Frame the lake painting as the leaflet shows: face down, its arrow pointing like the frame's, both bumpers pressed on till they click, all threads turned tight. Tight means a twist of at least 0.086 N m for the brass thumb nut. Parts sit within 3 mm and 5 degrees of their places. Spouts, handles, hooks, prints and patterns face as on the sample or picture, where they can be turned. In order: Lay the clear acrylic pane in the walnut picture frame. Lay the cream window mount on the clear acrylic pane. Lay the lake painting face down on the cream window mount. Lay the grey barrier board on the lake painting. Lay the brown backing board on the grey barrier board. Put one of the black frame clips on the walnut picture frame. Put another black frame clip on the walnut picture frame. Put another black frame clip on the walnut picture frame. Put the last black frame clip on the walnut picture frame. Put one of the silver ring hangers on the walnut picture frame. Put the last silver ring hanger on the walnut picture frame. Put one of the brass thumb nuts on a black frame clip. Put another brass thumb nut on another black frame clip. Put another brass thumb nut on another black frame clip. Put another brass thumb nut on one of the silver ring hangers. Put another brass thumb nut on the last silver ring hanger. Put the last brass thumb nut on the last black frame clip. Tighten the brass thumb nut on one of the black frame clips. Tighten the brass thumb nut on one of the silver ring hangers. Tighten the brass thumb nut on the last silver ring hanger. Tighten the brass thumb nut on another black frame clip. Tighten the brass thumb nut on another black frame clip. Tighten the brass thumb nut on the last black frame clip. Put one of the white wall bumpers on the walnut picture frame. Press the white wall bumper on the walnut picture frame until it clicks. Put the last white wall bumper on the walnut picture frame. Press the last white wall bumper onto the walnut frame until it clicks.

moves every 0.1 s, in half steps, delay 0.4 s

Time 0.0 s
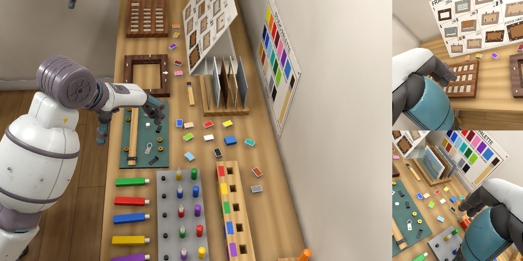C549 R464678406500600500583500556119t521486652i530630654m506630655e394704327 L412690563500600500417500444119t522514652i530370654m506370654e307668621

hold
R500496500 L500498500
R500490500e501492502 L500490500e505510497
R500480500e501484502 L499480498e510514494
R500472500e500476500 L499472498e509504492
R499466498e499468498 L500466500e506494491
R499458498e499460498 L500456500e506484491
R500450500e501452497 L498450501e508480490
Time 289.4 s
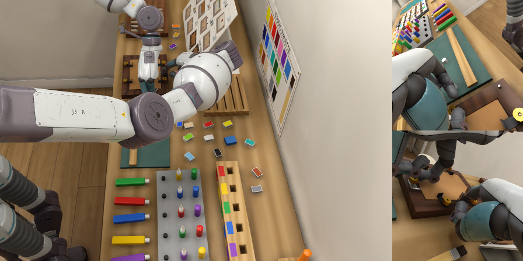C549 R496741516483598513425478563000t544596617i540636650m507550580e474670403 L465740497500600499493501600010t526465633i526423635m509446593e379633565

L507504534t499495499
L497504530t500498499
L491504515t501500500
Ri496471507 L485504509t501501500i500501500
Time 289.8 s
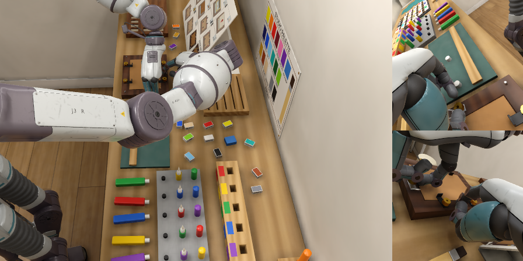C549 R496741516483598513425478563000t544596617i540635650m507550580e474670403 L468740498500600498493502600011t524465634i526421635m509446593e381633564

L480506510e485488507
L481506512i500504499
L486504508i500506499
Ri497469507 L496506486
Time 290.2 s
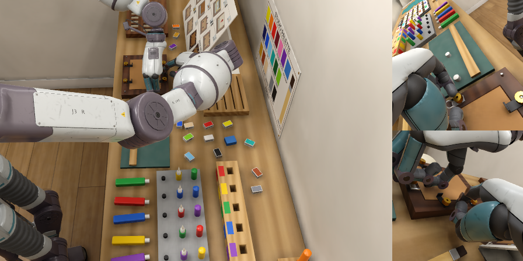C549 R496741516483598513425478563000t544596617i540636650m507550580e474670403 L467739502500600498493502600009t523462633i526418636m509446593e378633565

L506504464i501507498
L513504468i500502499
L516502488i500499500
L518502498
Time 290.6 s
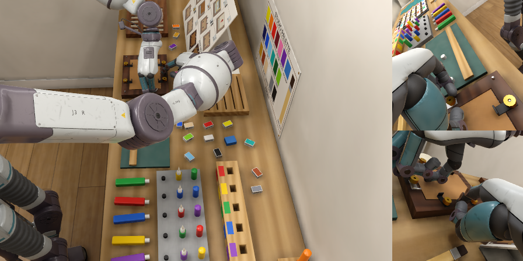C549 R496742516483598513425478563000t544596617i540637649m507550580e474670403 L463740502500600498493502600010t524462633i526419636m509446593e376631566

L522504501i500498500
Ri497470506 L522504501t497497499
L518504503t497496499
L513504518
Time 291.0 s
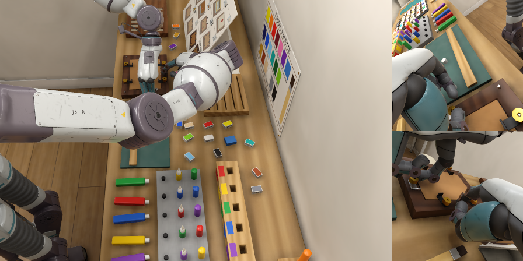C549 R496741516483598513425478563000t544596617i540636650m507550580e474670403 L465740497500600499493501600010t526465634i526422635m509446593e379632565

L507504534t499495498
L497502530t500498499
L492502517t501500500
L486504508t501501501i500501500
